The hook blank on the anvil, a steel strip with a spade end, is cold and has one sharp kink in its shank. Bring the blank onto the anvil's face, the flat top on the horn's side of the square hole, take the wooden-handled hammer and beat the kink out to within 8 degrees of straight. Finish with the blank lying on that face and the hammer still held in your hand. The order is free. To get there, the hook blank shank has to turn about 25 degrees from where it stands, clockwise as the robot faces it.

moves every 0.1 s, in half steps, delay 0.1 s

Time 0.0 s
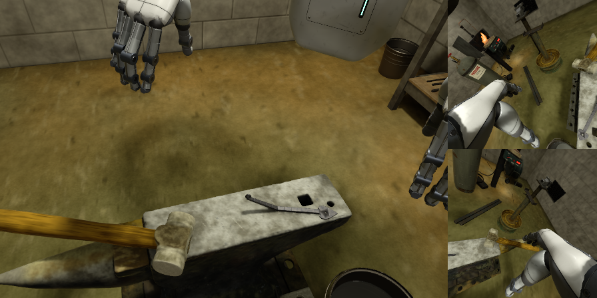C545 R481566357500600499453499412096t515488623i521606624m504606625r487607622l472604602e467550433 L563567316499600500547500588096t515512623i521394624m504394625r487393622l472396602e633554350

hold
Rm500498500
Ri498500500m500481499r500489501l500498501
Ri496500500m500456485r500458494l502476507
Ri495500500m502444462r502436467l506446496
Ri496500500m502457456r503447447l507438468
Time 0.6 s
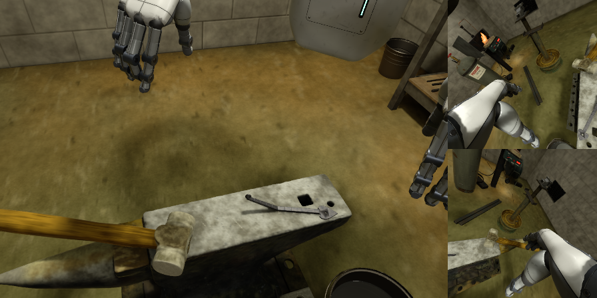C545 R481566357500600499453499412081t515488623i518606624m504563611r488565615l474579609e467550433 L563567316499600500547500588096t515512623i521394624m504394625r487393622l472396602e633554350

Rm502480467r502475452l504460454
hold
Rm500498493r500500493l501500485
Rm500500495r500500498l501500497
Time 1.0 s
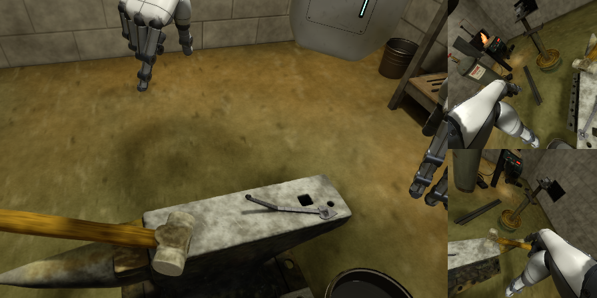C545 R481566357500600499453499412071t515488623i515605624m506543578r490540568l478539564e467550433 L563567316499600500547500588096t515512623i521394624m504394625r487393622l472396602e633554350

Rl501500498
Rr500500499l500501497 Li501500500r500511501l500502501
Li502500500m501500500r500542494l502524507
Rl500500498 Lm502500500r502564467l506554496
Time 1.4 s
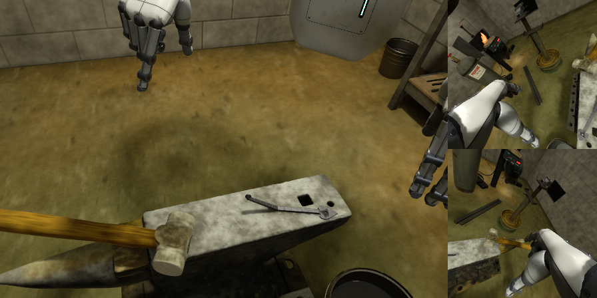C545 R481566357500600499453499412071t515488623i515605624m506544574r490540567l478540561e467550433 L563567316499600500547500588096t515512623i522395624m504394625r487408622l472401605e633554350

Li502500500r503553448l507562468
Lr502526452l504540454
Ll502514464
hold
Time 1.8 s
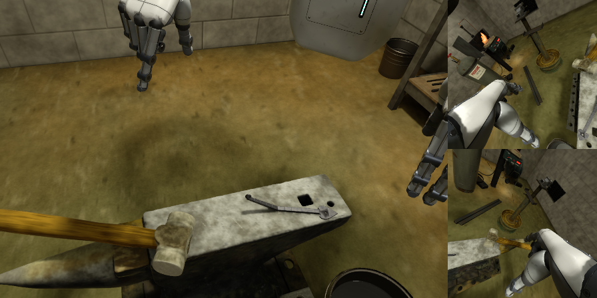C545 R481566357500600499453499412071t515488623i515605624m506544574r490540566l478539560e467550433 L563567316499600500547500588096t515512623i524395624m506394625r490460569l478462566e633554350

Lr500499497l501500497
R502500499 Ll501500498
R506504498499498498500 Ll501500498
R513508494498496494500
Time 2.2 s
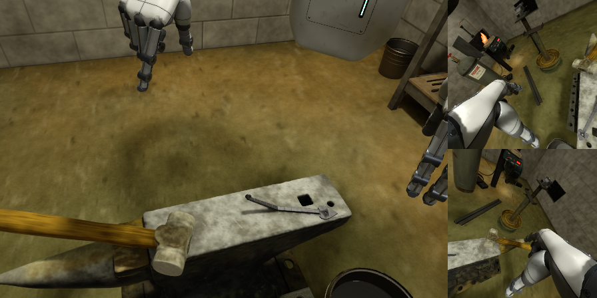C545 R482566356501600499453500412071t515488623i515605624m506544574r490540566l478539560e467550433 L563567316499600500547500588096t515512623i524395624m506394625r490460566l479462562e633554350

R524512490496496489500 Ll500500498
R535518486497494484500e501506497
R545522485495492480500e502510499
R554524484494490477500e502512499 Ll500499499
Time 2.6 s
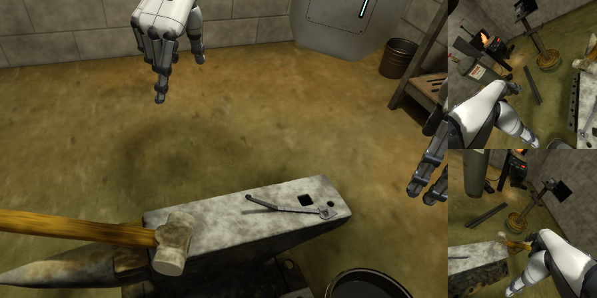C545 R490570353512599497457502410071t515488623i515605624m506544574r490540566l478539560e468552432 L563567316499600501547500588096t515512623i524395624m506394625r490460566l479462561e633554350

R564526483494490470500e504518499
R575526483494490464500e506524498
R586526486494490458500e506524498
R595524489494490451500e506526500
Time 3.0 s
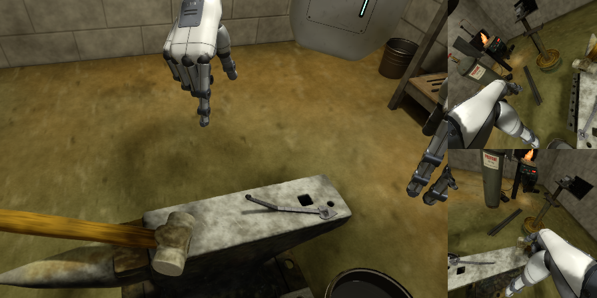C545 R507575350537593494466508406071t515488623i515605624m506544574r490540566l478539560e469557432 L563567316499600500547500588096t515512623i524395624m506394625r490459566l478461560e634554350

R601516493497492446500e506526500
R604510496499494441500e507530502
R604502501501498434500e509534503
R603492505504500429500e511534502
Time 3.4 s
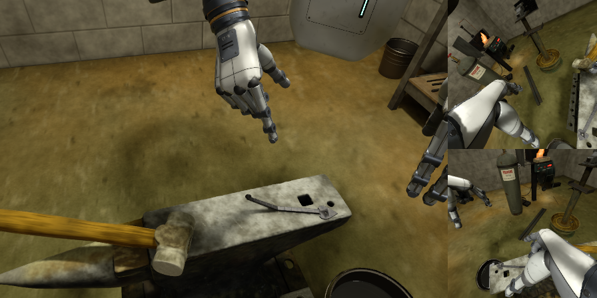C545 R531576349574567495476519405071t515488623i515605624m506544574r490540566l478539560e471563431 L563567316499600500547500588096t515512623i524395624m506394625r490459566l478461560e633554350

R598482509508502423500e512536504
R589472508514506417500e515540506
R575464504518510416500e515540508
R559460501523512412500e516540509
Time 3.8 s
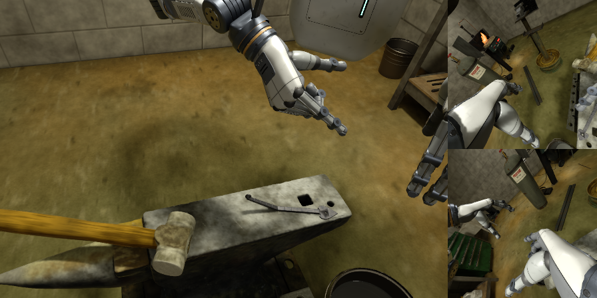C545 R551569350599514495490538408071t515488623i515605624m506544574r490540566l478539560e474571432 L563567316499600500547500588096t515512623i524395624m506394625r490459566l478461560e633554350

R539458495530516408500e518542511
R519458487537520403500e520540510
R499466477546524400500e520536508
R478478465557524394500e520532504
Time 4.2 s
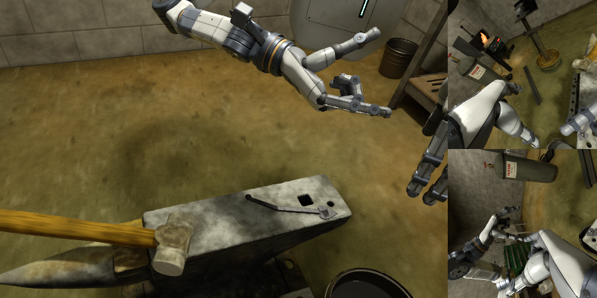C545 R556558346582448475515561422071t515488623i515605624m506544574r490540566l478539560e478579434 L563567316499600500547500588096t515512623i524395624m506394625r490459566l478461560e633554350

R461494454567524387500
R451514443577522383500
R451532443577518385500e515506482
R459546446575516392500e510494473
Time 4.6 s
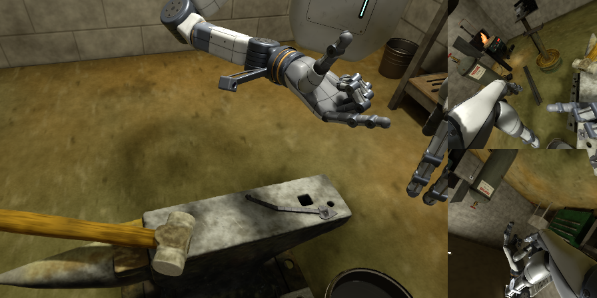C545 R544559334516430430562562452071t515488623i515605624m506544574r490540566l478539560e482583432 L563567316499600500547500588096t515512623i524395624m506394625r490459566l478461560e633554350

R468552454571514398500e506486468
R478556461566512402500e504480467
R487556468564514407500e503476465
R494554477561516412500e503474465
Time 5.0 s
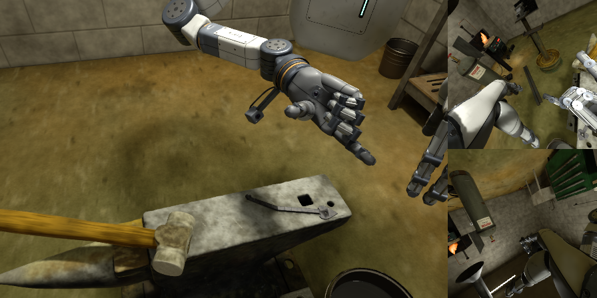C545 R536573324470480407591522466071t515488623i515605624m506544574r490540566l478539560e483580425 L563567316499600500547500588096t515512623i524395624m506394625r490459566l478461560e633554350

R499554485557518418500e504472467
R504552492556520422500e504470467
R506552498553524427500e504470469
R510548505550528430500e504468469
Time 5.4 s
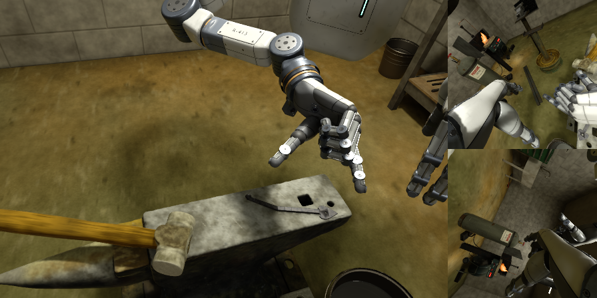C545 R536587322461539416587484453071t515488623i515605624m506544574r490540566l478539560e484574418 L563567316499600500547500588096t515512623i524395624m506394625r490459566l478461560e634554350

R510544511548532437500e503468472
R510540518546534442500e504470475
R509536520543534447500e506474479
R509530520539536453500e506472479
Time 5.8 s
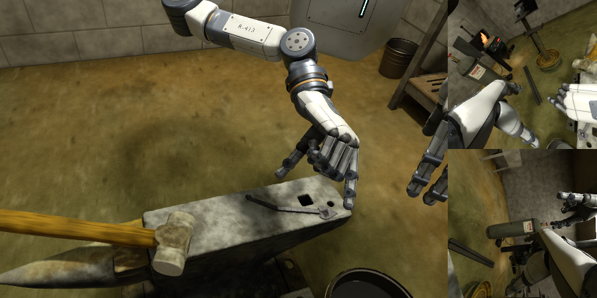C545 R539598326471579446560471426071t515488623i515605624m506544574r490540566l478539560e485567413 L563567316499600500547500588096t515512623i524395624m506394625r490459566l478461560e633553350

R508526523537536460500e506472479
R506522523533536466500e506472481
R506518523530534471500e506476485
R503514522527532474500e504478488
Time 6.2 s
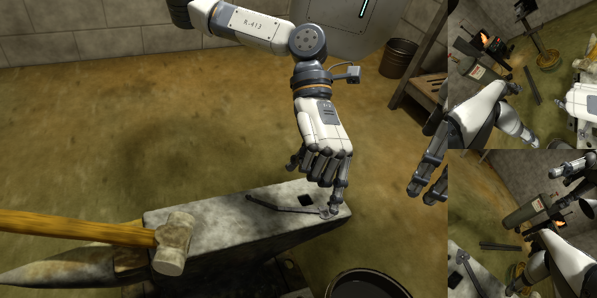C545 R541603333484595474530480407071t515488623i515605624m506544574r490540566l478539560e486562409 L563567316499600500547500588096t515512623i524395624m506394625r490459566l478461560e633553350

R503512520525530479500e504480488
R502510518521528482500e506480487
R501508516518526485500e507484489
R499506515515522489500e506488492
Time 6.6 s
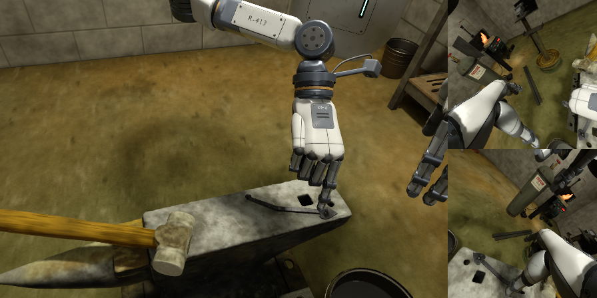C545 R542606338495600492507493401071t515488623i515605624m506544574r490540566l478539560e487558406 L563567316499600500547500588096t515512623i524395624m506394625r490459566l478461560e633554350

R499504511512518492500e503490495
R501502508509514495500e503490495
R500502506505508496500e501494497
R499502504503504497500
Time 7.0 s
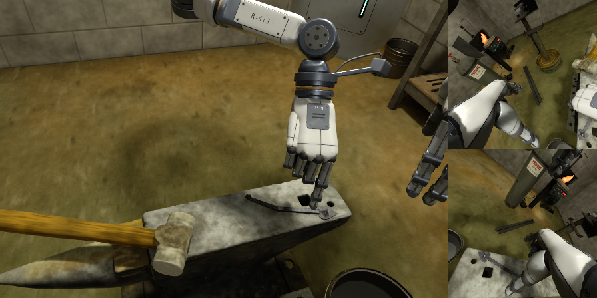C545 R542607340500600499496499400071t515488623i515605624m506544574r490540566l478539560e488556405 L563567316499600500547500588096t515512623i524395624m506394625r490459566l478461560e633554350

hold
R500500500
hold
hold
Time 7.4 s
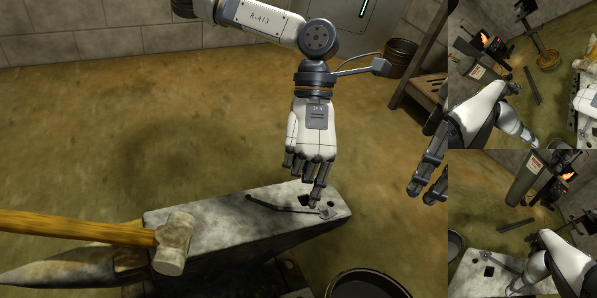C545 R542607340500600500495500400071t515488623i515605624m506544574r490540566l478539560e488556406 L563567316499600500547500588096t515512623i524395624m506394625r490459566l478461560e633554350

R500508500t500506502i500488502
R500518500t500512501i500483499
R499522498i500485497
R499522498t500511499i500488488
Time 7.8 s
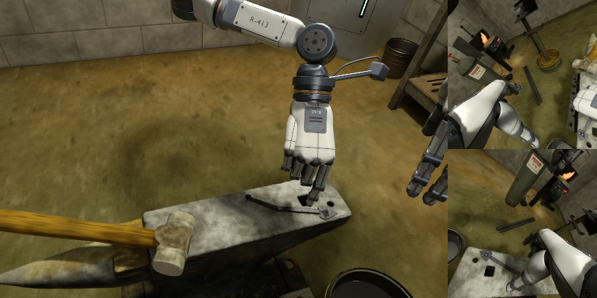C545 R542610340500600500495500400053t515498625i515589624m506544574r490540566l478539560e488558406 L563567316499600500547500588096t515512623i524395624m506394625r490459566l478461560e633554350

R499522498t500509495i501488484
R499522498t500511489i501489487
R500522500t501512484i501490493
R500522500t501510486i501491498
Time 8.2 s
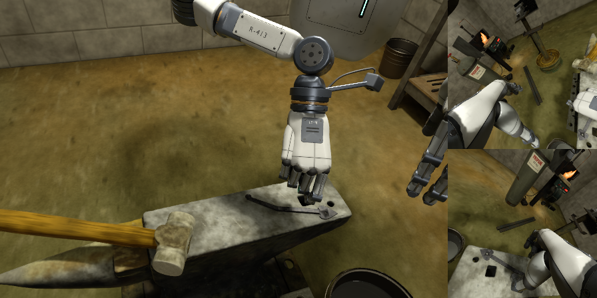C545 R542615340500600500495500400033t516511615i516575608m506544574r490540566l478539560e489560406 L563567316499600500547500588096t515512623i524395624m506394625r490459566l478461560e633554350

R497522499t501511492i501495500
R497520499t501510497i501495500
R499520498t500505499i500499500
R499522498t500503499i501494498m500500499r500501499l501500499
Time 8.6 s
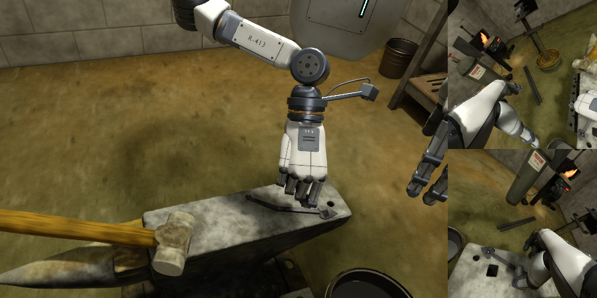C545 R541619339500600500495500400017t517523607i518568608m506544574r490540566l478539560e489563407 L563567316499600500547500588096t515512623i524395624m506394625r490459566l478461560e633554350

R499522498t499500500i500499500m501500500l501500500
R500522500t501503500e504504499
R500520500500502500500t500501500i499499500m500500501
R497520499t501509497i501491496m500500498r500500498l500500498
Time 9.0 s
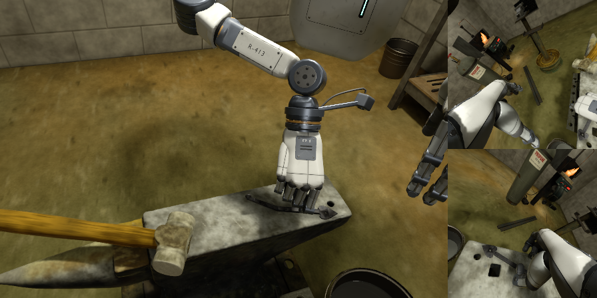C545 R541624339500600500495500400015t517525606i517567608m507543574r490541566l479539560e490564407 L563567316499600500547500588096t515512623i524395624m506394625r490459566l478461560e633554350

R499522498t500502500i500501500m499500500r500500501l500499500
R500520500
R500512500i499505502l500500501
Rm500500501
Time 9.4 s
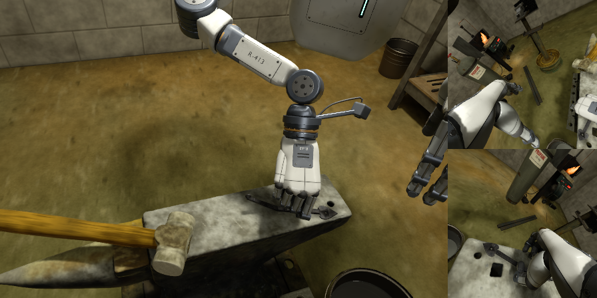C545 R541628339500600500494500400012t517527606i518567607m506543574r490540566l479539560e491567407 L563567316499600500547500588096t515512623i524395624m506394625r490459566l478461560e634554350

hold
hold
R500516500
R500530500
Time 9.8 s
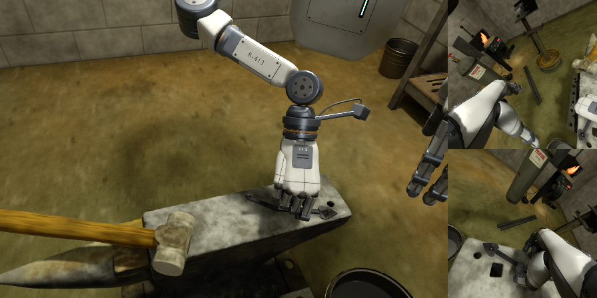C545 R541629339500600500494500400013t517527606i517567607m506543574r490541566l479539560e491567407 L563567316499600500547500588096t515512623i524395624m506394625r490459566l478461560e634554350

R501534502
R500528500
R500520500
R500512500
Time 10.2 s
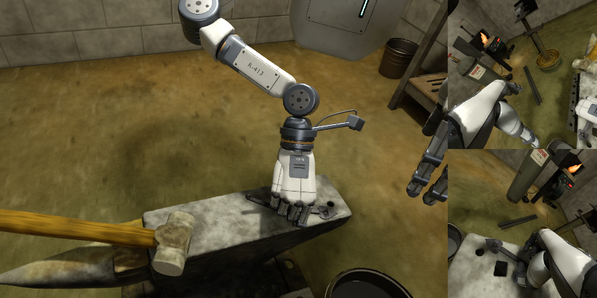C545 R541635339500600500494500400013t517527606i517567607m506543574r490541566l479539560e492571408 L563567316499600500547500588096t515512623i524395624m506394625r490459566l478461560e634554350

hold
R500502500
hold
hold
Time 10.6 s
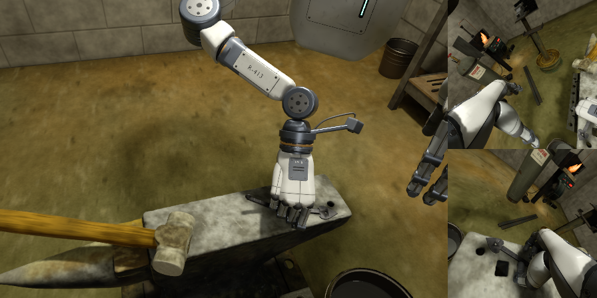C545 R541636339500600500494500400013t517527606i517567607m506543574r490541566l479539560e493571408 L563567316499600500547500588096t515512623i524395624m506394625r490459566l478461560e634554350

hold
R500504500
R500508500
R500508500
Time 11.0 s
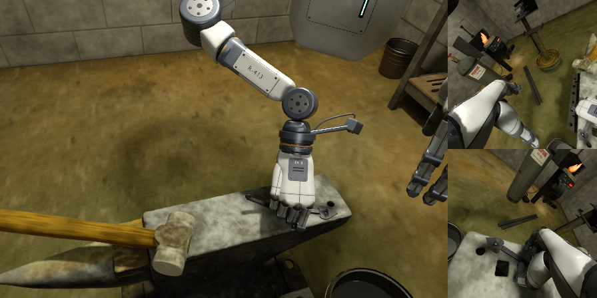C545 R541637339500600500494500400013t517527606i517567607m506543574r490541566l479539560e493571408 L563567316499600500547500588096t515512623i524395624m506394625r490459566l478461560e634554350

R501510502
R500500500i500501501
hold
R500500500
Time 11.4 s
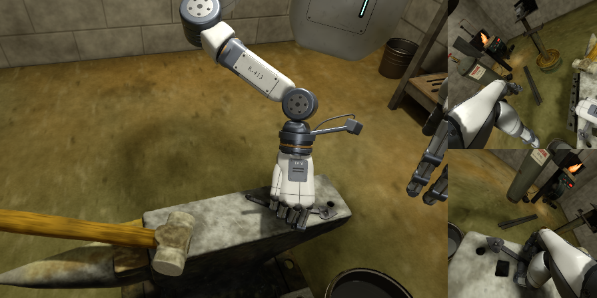C545 R541637339500600500494500400013t517527606i518567607m506543574r490541566l479539560e493571408 L563567315499600500547500588096t515512623i524395624m506394625r490459566l478461560e634554350

hold
hold
Ri499501501
Rt500505500i500495500
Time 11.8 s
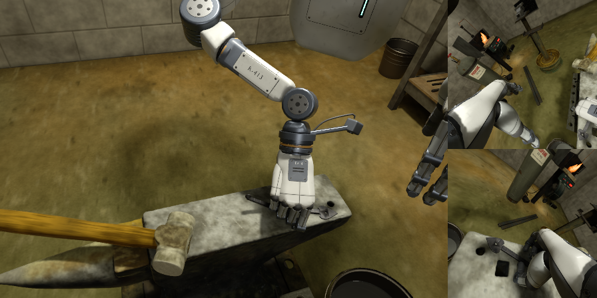C545 R541637339500600500494500400013t517527606i517567607m506543574r490541566l479539560e493571408 L563567316499600500547500588096t515512623i524395624m506394625r490459566l478461560e634554350

hold
hold
Ri501495500
Ri500495500
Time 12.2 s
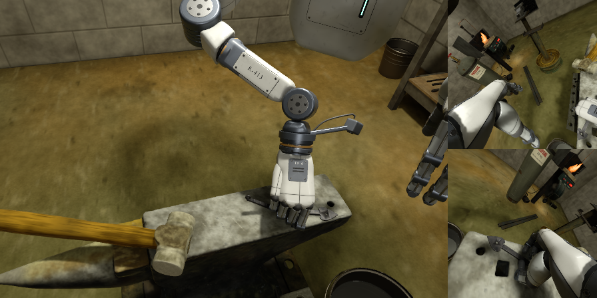C545 R541637339500600500494500400006t517532606i518562607m506543574r490541566l479539560e493571408 L563567316499600500547500588096t515512623i524395624m506394625r490459566l478461560e634554350

Rt500497500
Rt500496500i500495500
Ri500495500
hold
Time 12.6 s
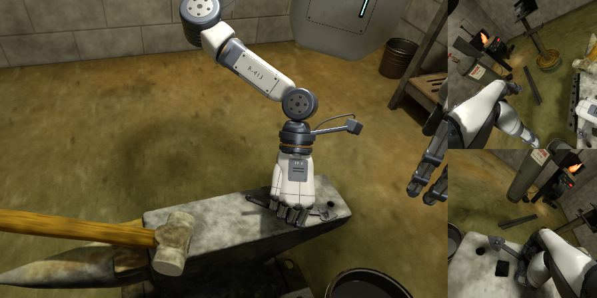C545 R541636339500600500494500400006t517529606i519557608m506543574r490541566l479539560e493571408 L563567316499600500547500588096t515512623i524395624m506394625r490459566l478461560e634554350

Ri500495500
Ri500498500
Rt501503499i501498499m500500499r500500499
Rt501507498i501496497m500500497r500500497l500500498
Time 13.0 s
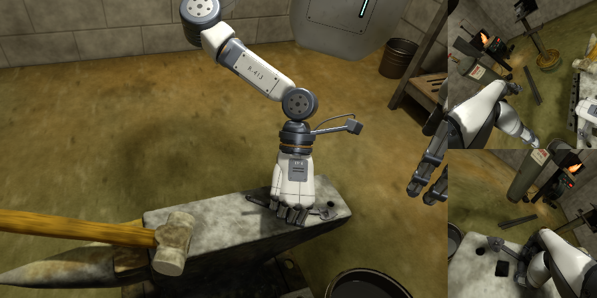C545 R541636339500600500494500400004t517529606i519553608m506543574r490541566l479539560e493571408 L563567316499600500547500588096t515512623i524395624m506394625r490459566l478461560e634554350

Rt501510496i501493495l501500497
Rt501509497i501493496m500500497r500500497
R500502500i502491495m500500497r500500497l501501497
Ri502490495m500500497r500500497
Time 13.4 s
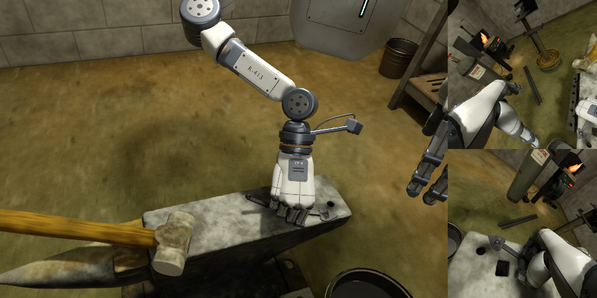C545 R541636339500600500494500400000t518533606i519554607m506543570r490540563l479539556e493571408 L563567316499600500547500588096t515512623i524395624m506394625r490459566l478461560e634554350

Rm500500497r500500497l500500498
Rm500500497r500500497l500500498
hold
R500502500m500500497r500501497l500501498
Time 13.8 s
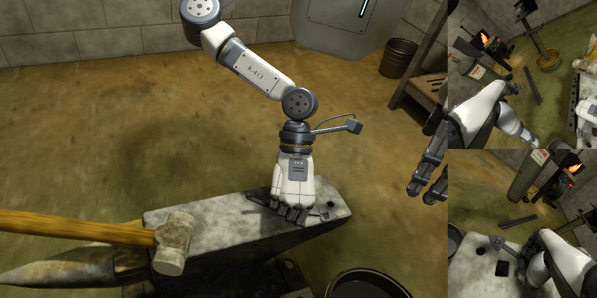C545 R541636339500600500494500400000t518534607i519554608m506543567r490540559l479540554e493571408 L563567316499600500547500588096t515512623i524395624m506394625r490459566l478461560e634554350

hold
hold
Rm500501498r500501498l500501498
hold
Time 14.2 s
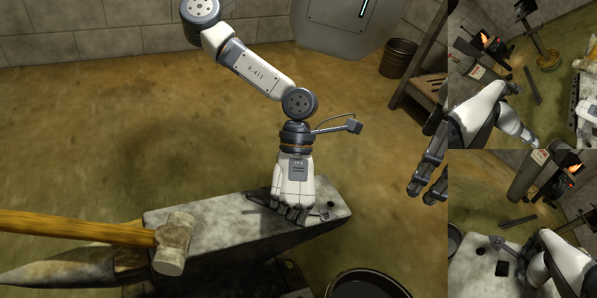C545 R541636339500600500494500400000t518534607i519554608m506544564r490541557l478541552e493571408 L563567316499600500547500588096t515512623i524395624m506394625r490459566l478461560e634554350

hold
R500496500m500501499r499501499
R500488500
R500478500
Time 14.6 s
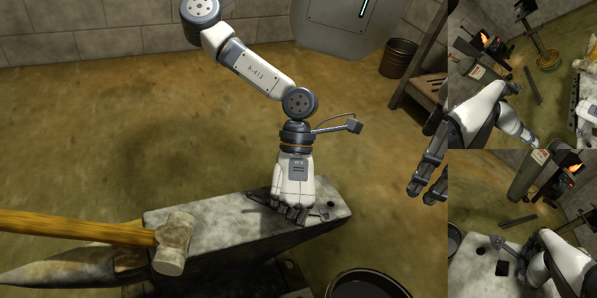C545 R541635339500600500494500400001t518533607i519553608m506545563r490542556l478542551e493571408 L563567315499600501547500588096t515512623i524395624m506394625r490459566l478461560e634554350

R500476500
R499474498
R500474500t499507495r500501500
R500482500
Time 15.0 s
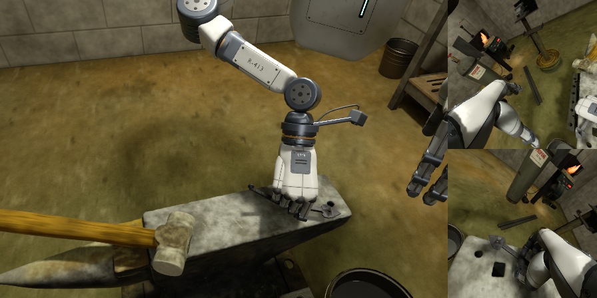C545 R541630339500600500494500400001t518533607i519553608m506545563r490543556l478542551e491569408 L563567316499600500547500588096t515512623i524395624m506394625r490459566l478461560e633554350

hold
hold
hold
R499496503496496499500 L501506502505498503500t500489501i500515501m500512500
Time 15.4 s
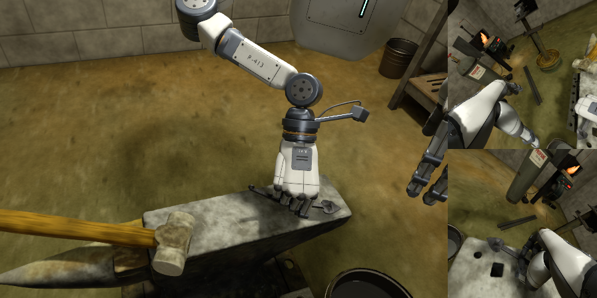C545 R541629339500600500494500400001t518534607i519554608m506545563r490543556l478542551e491568408 L563567316499600500547500588096t515512623i524395624m506394625r490459566l478461560e633554350

R499492503491492497500 L499512504511496502500
R497486503484488497500 L500520506518494504500t500487501i500513500m500512500
R496482506481486494500 L499526509523492507500t500488500i500510500m500512500
R494480508478482492500 L498530511526490508500t500487500i500512500m500512500
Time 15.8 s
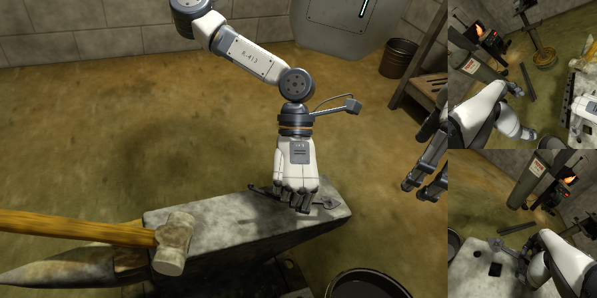C545 R540626339503599490502490401001t517534607i519554608m506545563r490543556l478542551e486569412 L563571317495599513543490590073t515498624i524411625m506408625r490459566l478461560e633555350

R494478508474480492500 L496532512528488507500t500488500i500512500m500512500
R494476508474480492500 L498534511530488509500t500488500i500511500m500512500
R492478507474480492500 L498534511530488509500t500489500i500512500m500512500
R492480507474480492500e472504543 L496532514530488509500t500490500i500510500m500512500
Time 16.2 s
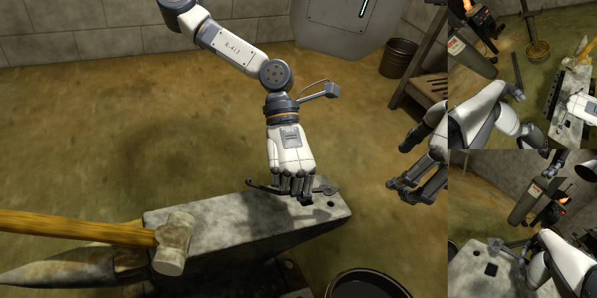C545 R539621340511595472516470406001t517534607i519554608m506545563r490543556l478542551e479570421 L562579321487593534536472589043t515483624i524426626m506424625r490459566l478461560e633559351

R492480509474480492500e477508544 L494530515530488509500t500491500i500506500m500505500
R492482509474480492500i502489493e481512544 L494532513530488509500t500497500i500503500m500505500
R492482507474480492500 L494532513530490509500t500497500
R490482508474480492500 L494530513530490509500t500498499i500502499m500502499
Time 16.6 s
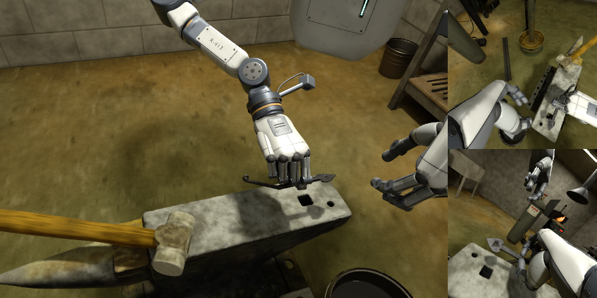C545 R538617341522587456527451417001t517534607i520553608m506545563r490543556l478542551e475572431 L560585324478582553531454583029t515476624i524433626m506432625r490459566l478461560e633563352

R490484508474480492500 L492530515530488509500t501489497i499506498m500505498r500500498l501500498
R490486508473480490500 L492530515530488509500t500496499i500502499m500502499r500501500l501500500
R490486508474480492500 L492528513530488509500t501491498i499504499m500505499r500500498l500500498
R490486508474480492500 L490528514530488509500t501488497i499505499m500506498r500500497l500500497
